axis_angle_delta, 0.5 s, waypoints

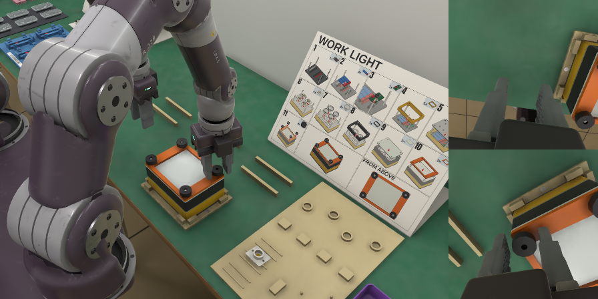R 404 -53 897, 1 1 -100, -95 31 0, 35. L 362 171 926, 1 0 -100, 0 -100 0, 34. Base. Camera -6 -555 1543, 48 56 -67, 76 -65 0

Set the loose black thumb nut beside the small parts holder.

right position: 0.0 0.0 0.0; rotation: -0.05 0.00 -1.00 6.5; gripper: 1.6
left position: 0.0 0.0 0.0
base: 0.0 0.0 0.0
